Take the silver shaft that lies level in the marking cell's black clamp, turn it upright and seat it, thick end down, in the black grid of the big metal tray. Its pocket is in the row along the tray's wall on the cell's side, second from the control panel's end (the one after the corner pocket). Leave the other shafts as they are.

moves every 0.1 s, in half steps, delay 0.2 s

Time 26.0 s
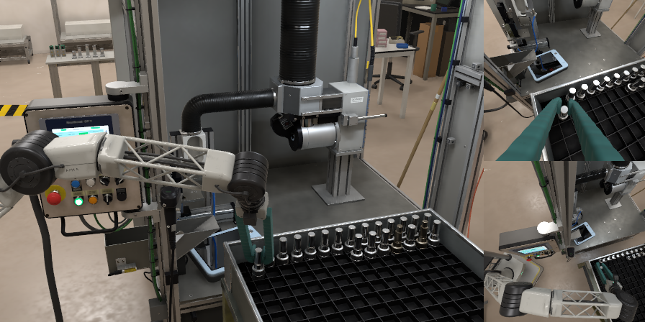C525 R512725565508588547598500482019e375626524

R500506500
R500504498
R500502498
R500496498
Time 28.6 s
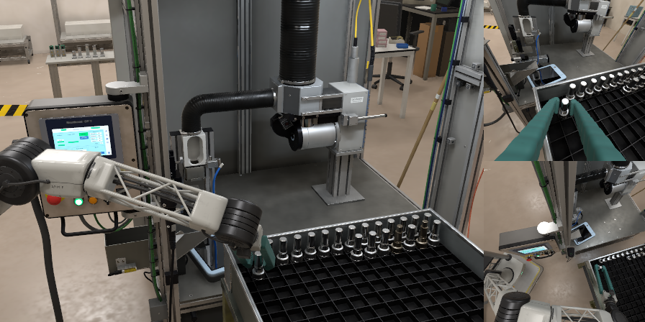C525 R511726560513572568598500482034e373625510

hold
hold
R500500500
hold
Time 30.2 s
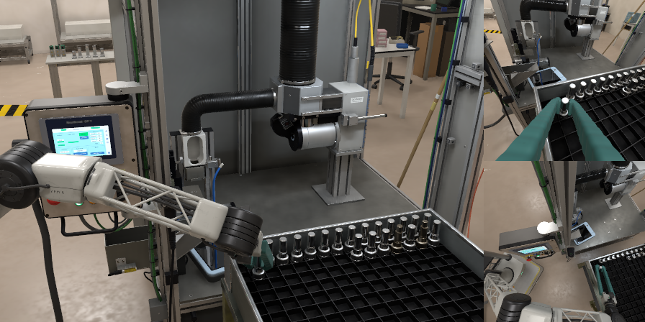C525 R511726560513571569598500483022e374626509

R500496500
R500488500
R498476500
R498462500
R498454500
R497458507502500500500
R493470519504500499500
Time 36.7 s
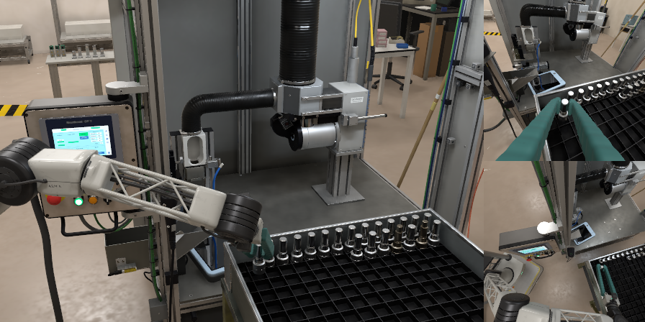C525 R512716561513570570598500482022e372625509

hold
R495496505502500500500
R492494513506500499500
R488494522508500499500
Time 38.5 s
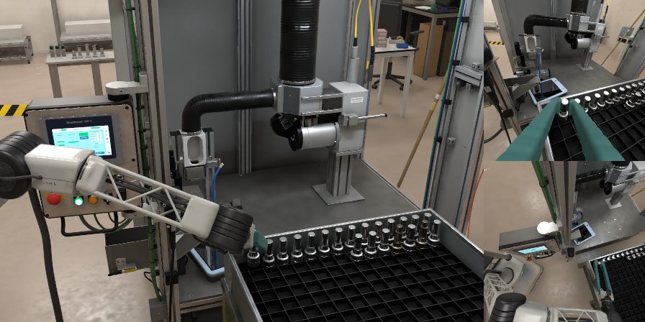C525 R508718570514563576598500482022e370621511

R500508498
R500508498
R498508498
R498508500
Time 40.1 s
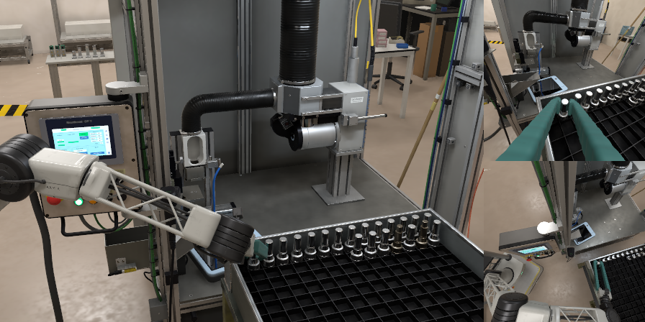C525 R508724570514563576598500483022e371623511

hold
R498500500500500500510
R498500500500500500508
hold
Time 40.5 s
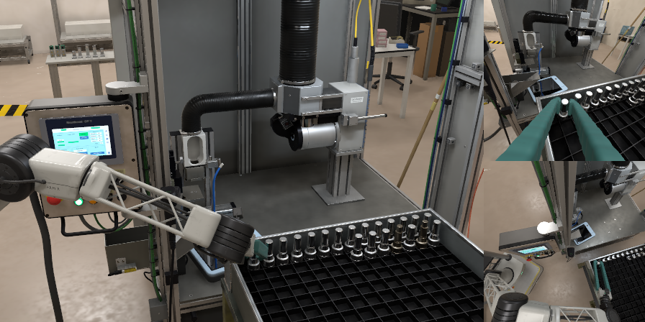C525 R508724570514563576598500482022e371623511

hold
hold
hold
R499496496
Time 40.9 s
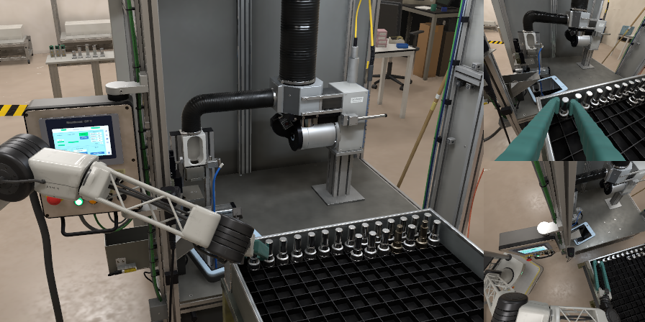C525 R508724570514563576598500482030e371623511

R498488488
R496476478
R495464468500502500500
R491452459500504500500
R490438451500506500500
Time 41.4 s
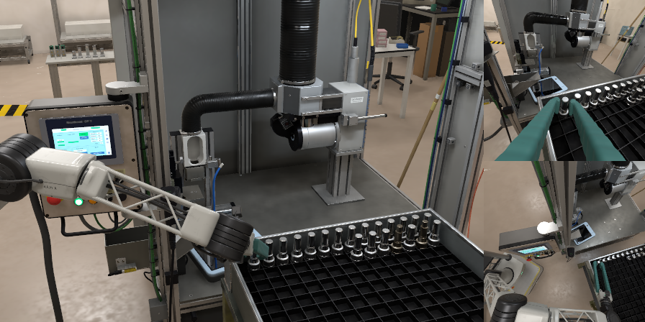C525 R507720566514563576598500482030e369621509

R491428447500510500500
R491426447500510500500
R490432453500510500500
R492444463500510500500
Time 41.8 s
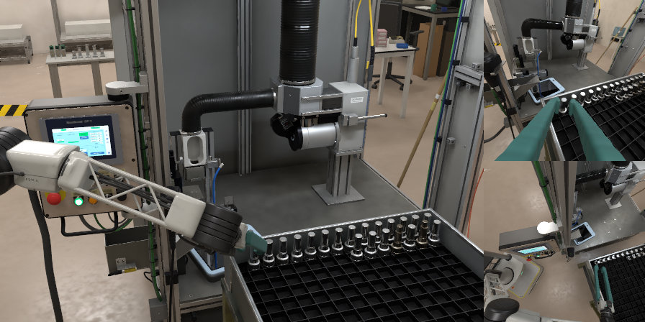C525 R505706555519563575597500475030e362614505

R495458472500508500500
R498480488
hold
hold
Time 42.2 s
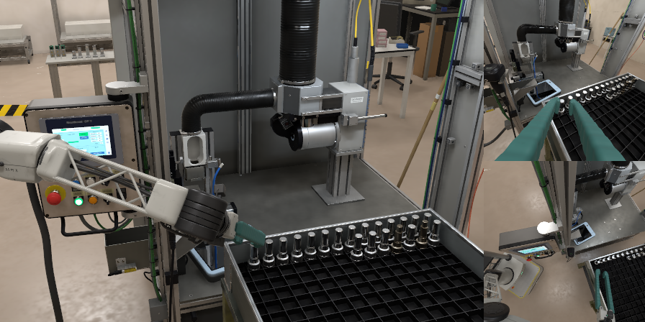C525 R504697549524563574595499470030e356610503

hold
hold
hold
hold
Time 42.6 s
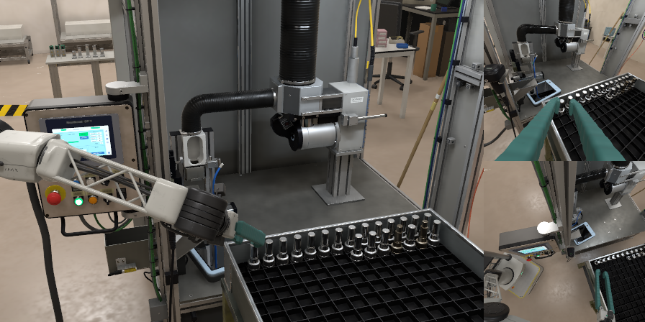C525 R504697549523563574595500470030e356610503

hold
hold
hold
hold
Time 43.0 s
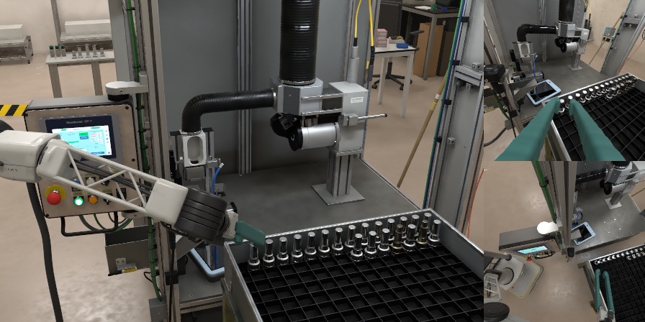C525 R504697549523563574595500470030e356610503

done
